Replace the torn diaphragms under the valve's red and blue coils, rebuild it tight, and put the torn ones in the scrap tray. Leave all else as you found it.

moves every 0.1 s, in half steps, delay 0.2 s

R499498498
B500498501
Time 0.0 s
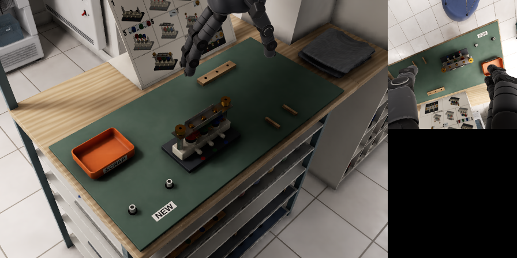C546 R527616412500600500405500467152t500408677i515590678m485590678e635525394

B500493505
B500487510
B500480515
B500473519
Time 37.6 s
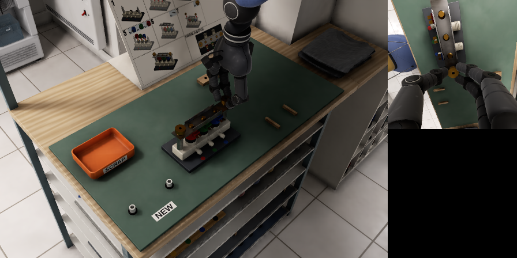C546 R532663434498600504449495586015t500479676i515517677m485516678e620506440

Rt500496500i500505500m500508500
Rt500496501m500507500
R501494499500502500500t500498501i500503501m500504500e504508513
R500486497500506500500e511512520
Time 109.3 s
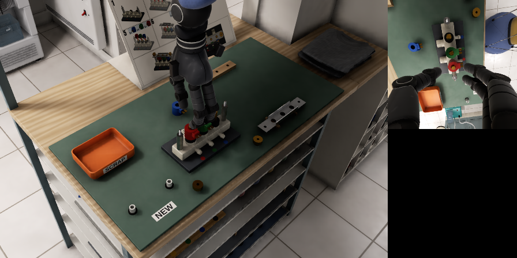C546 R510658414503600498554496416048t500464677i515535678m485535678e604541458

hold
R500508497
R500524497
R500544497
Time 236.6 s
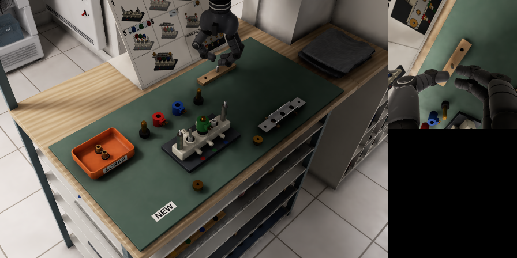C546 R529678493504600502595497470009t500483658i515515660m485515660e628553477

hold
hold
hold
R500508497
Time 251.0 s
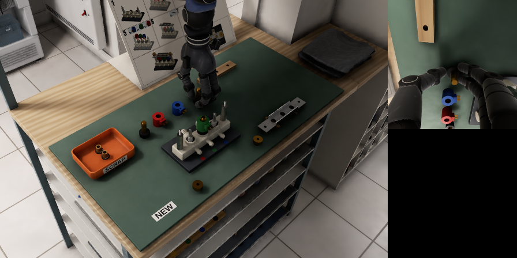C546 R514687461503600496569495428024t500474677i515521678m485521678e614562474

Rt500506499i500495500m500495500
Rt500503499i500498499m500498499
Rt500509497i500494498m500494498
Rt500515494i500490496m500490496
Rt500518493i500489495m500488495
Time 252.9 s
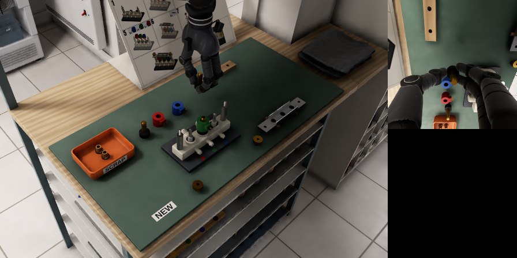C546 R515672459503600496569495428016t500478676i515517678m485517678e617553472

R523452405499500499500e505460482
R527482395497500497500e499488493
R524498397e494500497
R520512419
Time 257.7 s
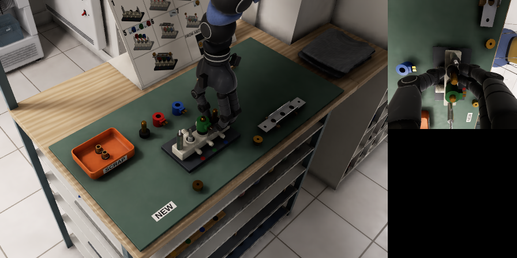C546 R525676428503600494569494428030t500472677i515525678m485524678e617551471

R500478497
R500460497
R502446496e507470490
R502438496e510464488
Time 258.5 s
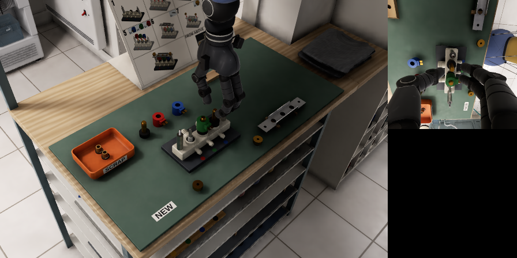C546 R524662428503600495569494428033t500471677i515527678m485527678e620543469

R421484492501500499500
R401492491
R394496490503500500500e410506445
R396502491e411512443
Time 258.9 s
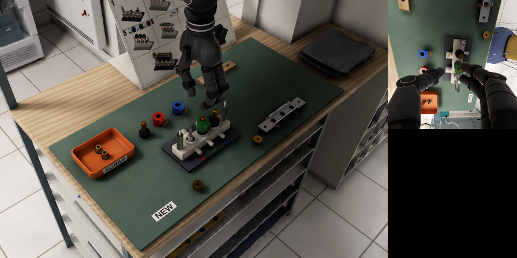C546 R512657428504600495569493428033t500471677i515527678m485527678e612540464

R394508492e410522442
R401522494e414534446
R415542495503500503500e424542454
R438554495
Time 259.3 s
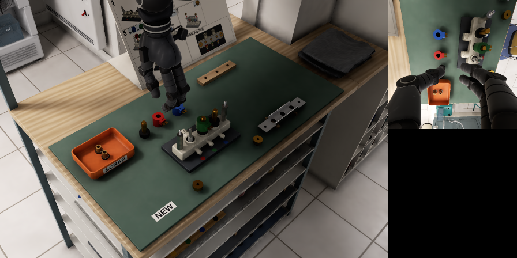C546 R489658426505600495569493428033t500471677i515527678m485527678e593543451

R466550496
R487536498
R499518499
hold
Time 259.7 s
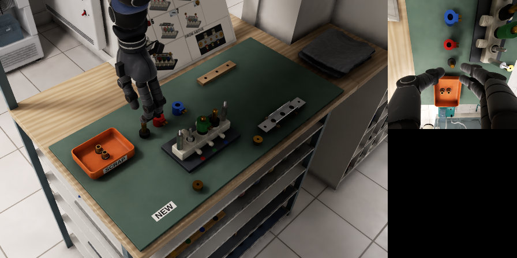C546 R478669426504600496569494428033t500471677i515527678m485527678e581550444

hold
hold
R502510496
R504524496
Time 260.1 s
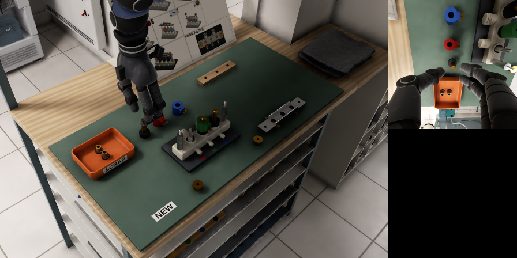C546 R478670426503600496569495428033t500471677i515527678m485527678e581552445

R504544496
R503556497
R500558497
R500546497
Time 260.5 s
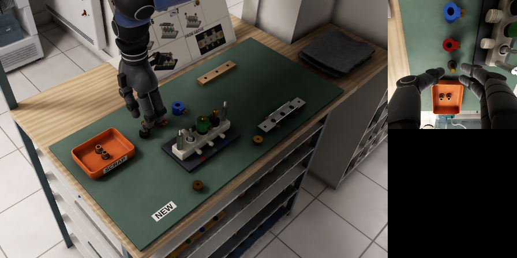C546 R478677426503600496569495428033t500471677i515527678m485527678e580555446

R502532496
R503518497
R501506499
R500500497
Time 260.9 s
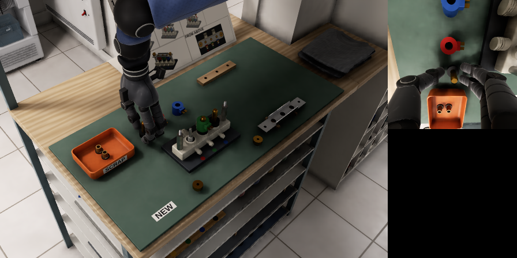C546 R478687426503600496569495428033t500471677i515527678m485527678e578562447

R500500497t500504500i500495500m500496500
Rt500505500m500495500
Ri500495500m500495500
Rt500505500i500494500m500495500
Rt500506500i500495500m500495500
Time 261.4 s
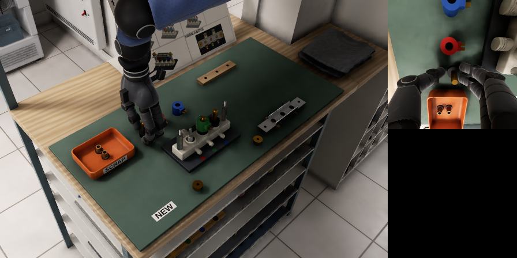C546 R478687426503600496569495428029t500473677i515524678m485524678e578562447

Ri500494500m500495500
Rt500506500i500494500m500495500
Rt500503499i500499500m500499500
Rt500508497i500496498m500496498
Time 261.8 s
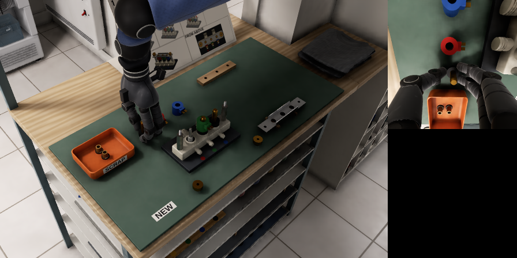C546 R478687426503600496569495428020t500476677i515519679m485519678e578562447

Rt500514494i500491496m500492496
Rt500518493i500488495m500488495
Rm500489496
Rt500516494i500488495
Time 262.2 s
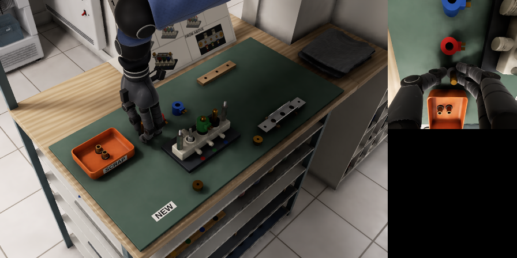C546 R478687426503600496569495428017t500478677i515517678m485518678e578562447

hold
hold
R500496497
R500490497
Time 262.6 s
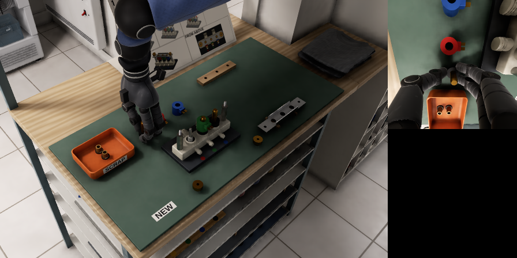C546 R478687426503600496569495428016t500478676i515517678m485517678e578563447

R502472496
R503448497e502470490
R506418495
R512400492
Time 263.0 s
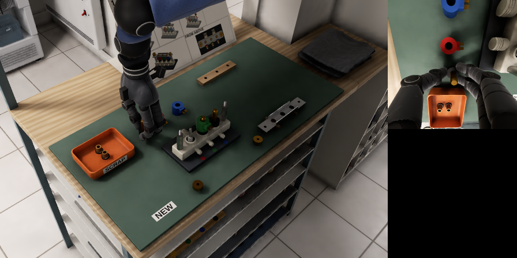C546 R479684426503600496569495428016t500478676i515517678m485517678e579561447

R526392487
R542400480
R562422469
R580452460e553464524
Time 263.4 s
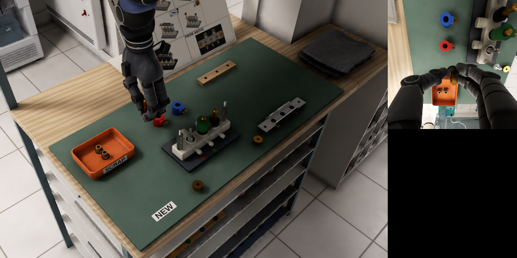C546 R482664424503600496569496428016t500478676i515517678m485517678e584549447

R593478456497500497500e556478533
R592498458e550494536
R568510467
R543516476497500497500
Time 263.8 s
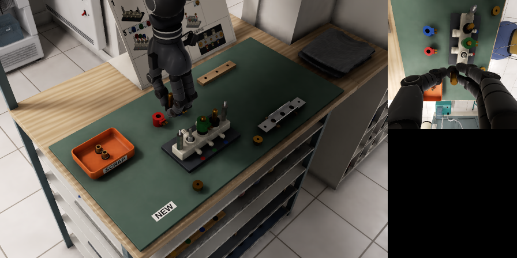C546 R500655416503600496569495428016t500479676i515517678m485517678e597540452

R522514485
hold
hold
hold
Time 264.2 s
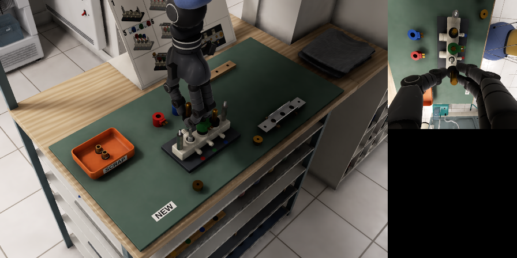C546 R508658412504600495569494428016t500479676i515517678m485517678e602541457

R508502503
R513510507
R510528505
R503544500
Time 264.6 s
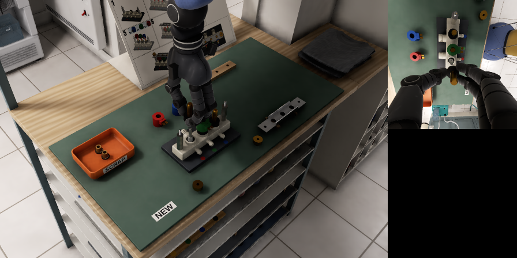C546 R509659413504600495569493428016t500479676i515517678m485517678e603541458

R500546497
R500538497501500501500
R502524496
R503516497e498508504
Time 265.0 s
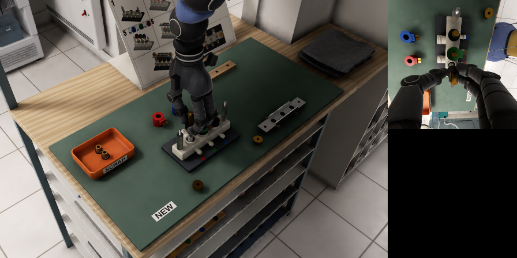C546 R509667414504600495569493428016t500479676i515517678m485517678e602546460

hold
hold
hold
R500498497
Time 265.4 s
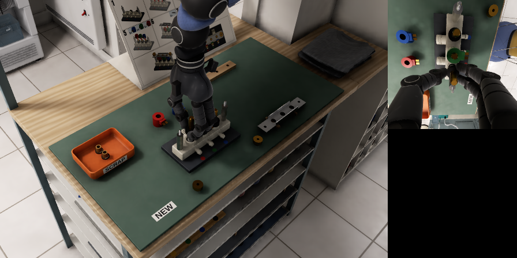C546 R510670414503600495569494428016t500479676i515517678m485517678e602548461

R500500497
R499508496
R500512494
R502508496
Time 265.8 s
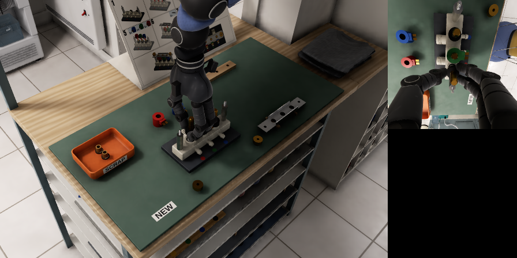C546 R509671414503600495569494428016t500479676i515517678m485517678e602548461

R500500497
hold
hold
R500504497
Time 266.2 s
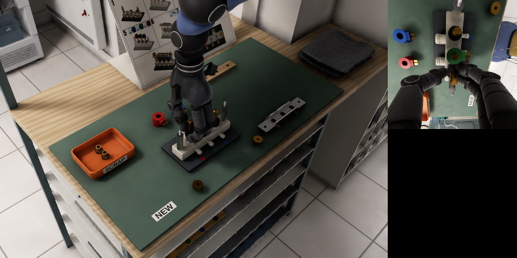C546 R509673414503600495569494428016t500479676i515517678m485517678e601549461

R500508497
R501506499
hold
hold
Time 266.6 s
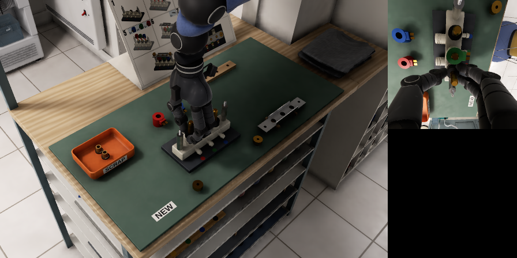C546 R509674414503600495569494428016t500479676i515517678m485518678e601550461

hold
R500498497
R500492497
hold
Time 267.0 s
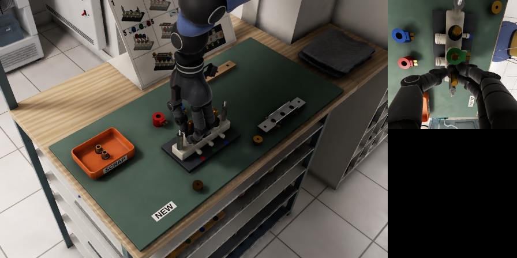C546 R509674414503600495569494428016t500479676i515517678m485518678e601550461

R501494499
hold
hold
hold
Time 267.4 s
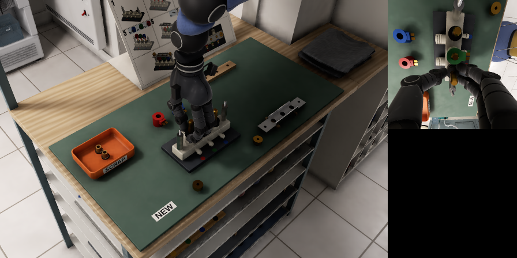C546 R509673414503600495569494428016t500479676i515517678m485518678e601549461

R499498499499500501500
R499500499
R500504497497502500500
R500506497
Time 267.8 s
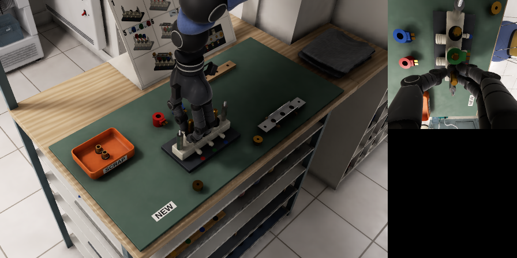C546 R509673414503600494569494428016t500479676i515517678m485518678e601550461

R500504497500500500500
hold
hold
hold
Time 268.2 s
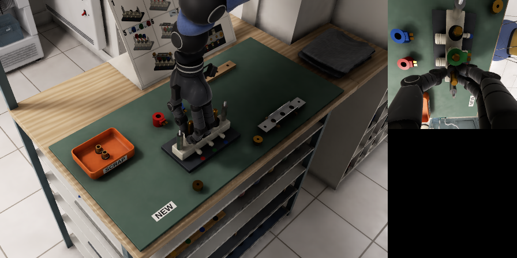C546 R509674414503600493569493428016t500479676i515517678m485518678e601551462

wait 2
R500500497
R500508497
R500514497
R500510497t500514495m500488496
hold
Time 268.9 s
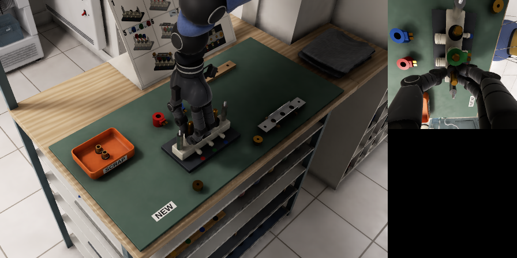C546 R509675414503600493569493428016t500479676i515517678m485518678e601551462

hold
Rt500511496i500491497m500491497
R500496497t500504499i500497499m500497499
Rt500499500i500501500m500501500
Rt500498500i500502500m500502500
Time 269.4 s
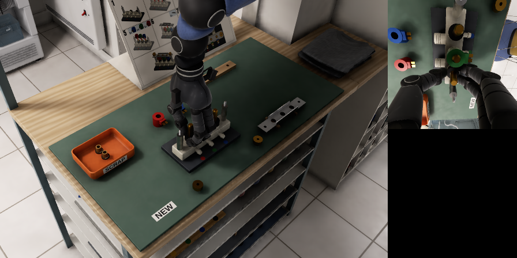C546 R509677414503600493569493428016t500478676i515517678m485517678e601552462

Rt500497500i500503500m500503500
Rt500496500i500504500m500504500
Rt500494500i500508500m500508500
Rt500497500
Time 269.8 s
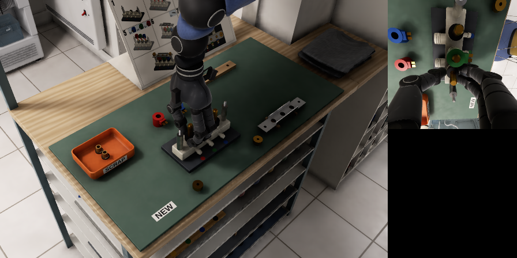C546 R509676414503600493569493428021t500476677i515519678m485520678e601552462

Rm500504500
R500492497
R500470497
R500446497
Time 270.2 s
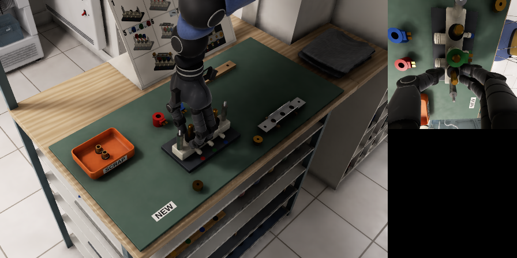C546 R509676414503600493569493428033t500471677i515527678m485527678e601552462

R502426496e514460489
R499422499t500496500i500504500m500504500e515456486
R487440512501504499500t500493500i500507500m500507500
R471464530501508499500m500507500
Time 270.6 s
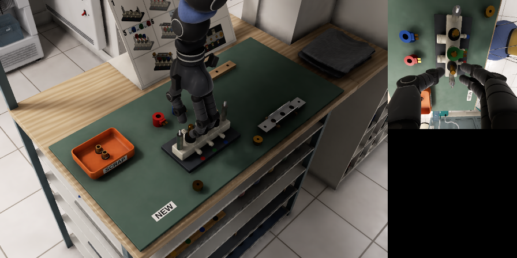C546 R509665414503600494569494428034t500471677i515527678m485527678e603547461

R452484551501512499500
R436494566504516499500
R431508570504518499500e453518476
R434526567506516500500e451526477
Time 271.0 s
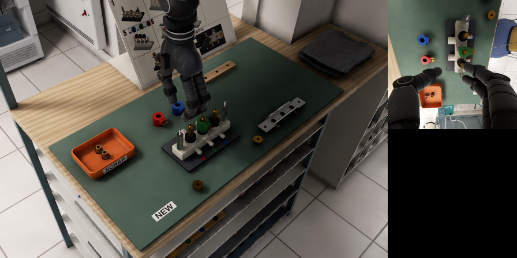C546 R502658422503600494564494423047t500465677i515534678m485534678e602543458

R449556554506512500500
R465578539506510500500
R482576519
R493556507
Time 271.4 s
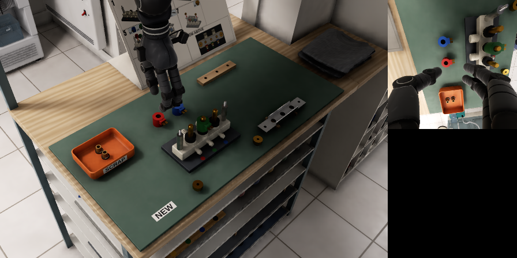C546 R489666435504600496555494417048t500464677i515534678m485535678e593548454

R499528499
R502508496
hold
hold
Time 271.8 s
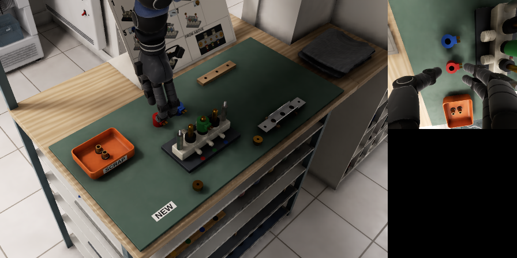C546 R487677438503600497554496416048t500464677i515534678m485535678e589556455

R500510497
R500522497
R500534497
R500538497
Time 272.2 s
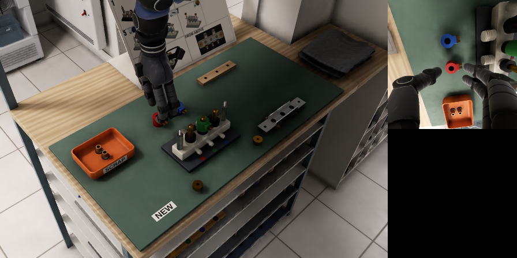C546 R488678438503600497554496416048t500464677i515534678m485535678e589557455

R500532497
R500520497
hold
hold
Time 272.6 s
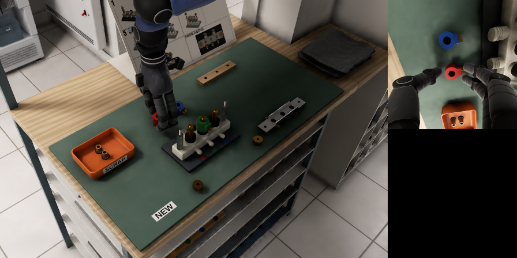C546 R487686438503600497554496416048t500464677i515534678m485535678e588562456

Rt500505500i500496500m500496500
Rt500506500i500495500m500495500
Ri500495500m500495500
Rt500506500i500495500m500495500
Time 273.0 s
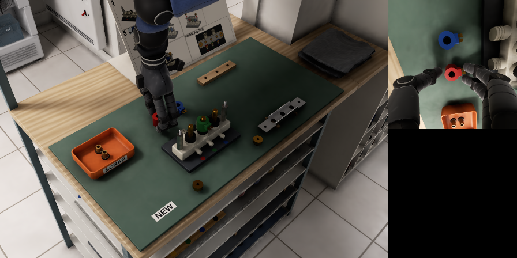C546 R487686438503600497554496416046t500465677i515534678m485534678e588562456

Rt500506500i500495500m500495500
Rt500506500i500495500m500495500
Rt500500499i500499500m500495500
Rm500495500
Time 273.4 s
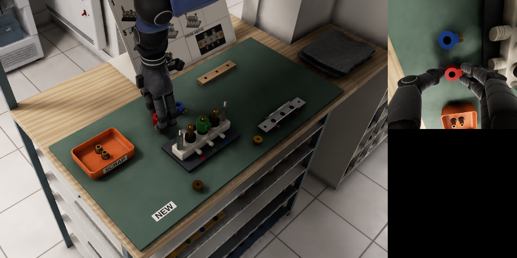C546 R487686438503600497554496416032t500473677i515528678m485527678e588562456

Ri500500499m500495500
Rm500495500
Rm500495500
Rt500499500m500495500
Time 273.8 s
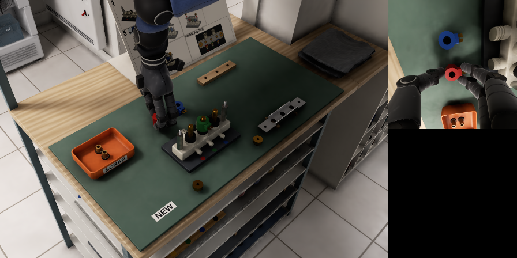C546 R487686438503600497554496416030t500472676i515528678m485521678e588562456

Rm500499500
Rt500505499i500496500m500497499
Rt500509498i500494499m500495498
Rt500507498i500496499m500496498
R500496497t500507498i500495498m500494497
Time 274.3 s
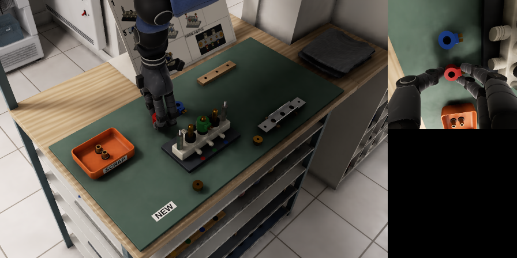C546 R487686438503600497554496416028t500472676i515527678m485518678e588562456

R500490497t500508497i500494498m500493497e496498496
R502470496i500493498e500486494
R503448494t500510497i500493498m500492497e504474493
R506420492i500492498e512458492
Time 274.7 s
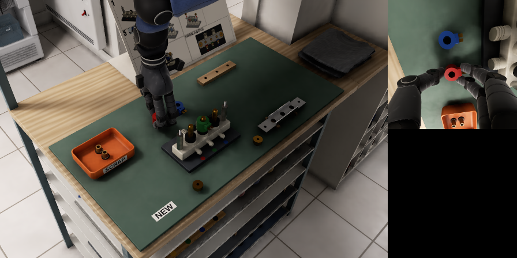C546 R487686438503600497554496416026t500473676i515526677m485517677e588562456

R510402488e517448489
R521394475t500511497i500491498m500491497e524444491
R532402461e528448495
R548426444t500513496i500490497m500490497e534452501
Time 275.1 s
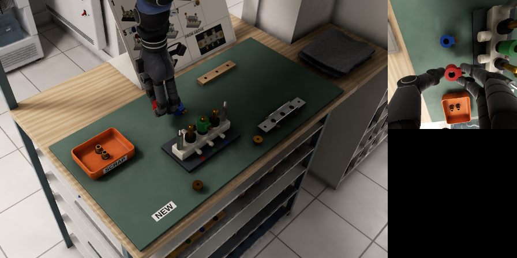C546 R488671436503600497554496416025t500474676i515526677m485517677e591552455

R562456428e536444494
R567482423t500514496i500489497m500489497e534456498
R566496424e529478508
R551510441e517502515
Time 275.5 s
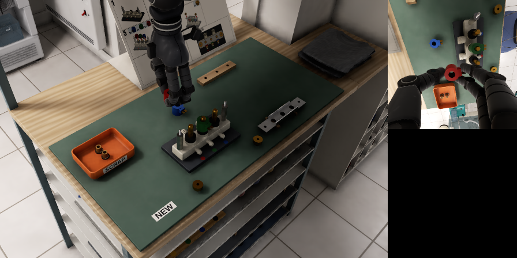C546 R498656426502600498554497416025t500474676i515526678m485517678e599540454

R532516461e505512511
R515514481e500512508
hold
hold
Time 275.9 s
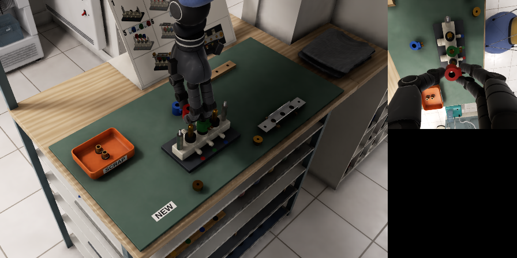C546 R508656414502600498554497416025t500474676i515526678m485517678e604537456

hold
R503508497
R503524497
R503546497
